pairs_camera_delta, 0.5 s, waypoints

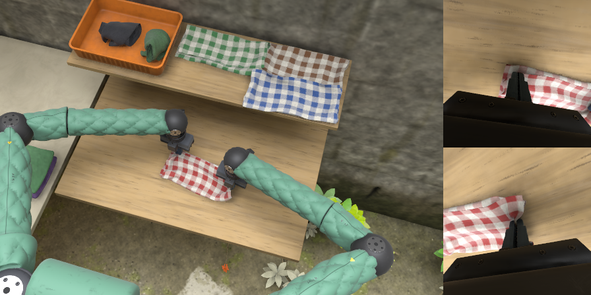R 33 134 1825, -8 44 89, 91 41 -12, 4. L -157 12 1878, -1 46 89, 92 35 -17, 2. Base. Camera 1705, 1 -46 -89

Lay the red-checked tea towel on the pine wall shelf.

R: position x=+0 y=+0 z=+1 rotation rx=-0.4 ry=+0.9 rz=+1.2 grip=-2 | L: position x=+5 y=-4 z=+11 rotation rx=+0.4 ry=+1.5 rz=+2.7 grip=-2 | base forward=+0 left=+0 turn_left=+0.0
